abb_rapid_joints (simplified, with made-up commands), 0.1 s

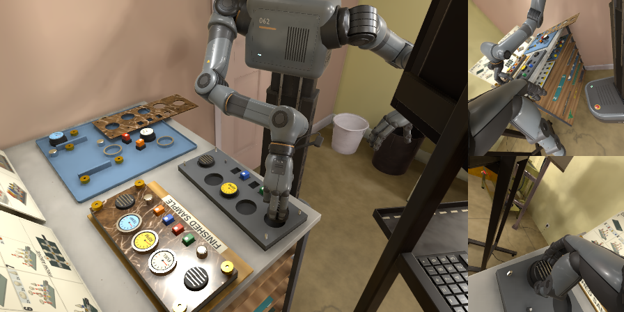R joints 51 2 -62 77 13 -78 66, 573 168 948, 0 0 -100, 98 18 0, 42, tips 17 17 123, 26 75 125, 6 76 125, -14 43 57. L joints -56 34 50 143 100 -89 -65, 201 401 1002, 0 0 -100, -50 87 0, 96, tips 17 13 122, 29 -106 123, 6 -107 125, -18 -107 121. Torso joints 738. Base. Camera 1136 294 1533, -73 -33 -60, -43 90 1
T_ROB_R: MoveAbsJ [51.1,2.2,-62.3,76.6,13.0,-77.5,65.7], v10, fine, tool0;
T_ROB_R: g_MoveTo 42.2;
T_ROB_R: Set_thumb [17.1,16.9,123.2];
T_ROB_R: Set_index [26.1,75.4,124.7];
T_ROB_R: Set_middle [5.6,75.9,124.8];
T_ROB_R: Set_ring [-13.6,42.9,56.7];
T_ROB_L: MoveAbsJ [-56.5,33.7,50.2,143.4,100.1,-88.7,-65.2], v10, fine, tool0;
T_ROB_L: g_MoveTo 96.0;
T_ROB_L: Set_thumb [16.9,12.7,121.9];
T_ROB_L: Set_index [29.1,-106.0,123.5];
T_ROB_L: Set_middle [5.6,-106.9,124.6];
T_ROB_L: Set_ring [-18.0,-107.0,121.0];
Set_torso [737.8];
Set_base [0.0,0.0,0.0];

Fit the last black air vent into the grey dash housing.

T_ROB_R: MoveAbsJ [51.1,2.0,-61.6,76.2,13.9,-77.5,65.5], v30, fine, tool0;
T_ROB_R: g_MoveTo 27.6;
T_ROB_R: Set_thumb [19.1,35.8,119.3];
T_ROB_R: Set_index [25.2,66.1,123.7];
T_ROB_R: Set_middle [5.6,66.5,122.6];
T_ROB_R: Set_ring [-13.5,43.0,56.7];
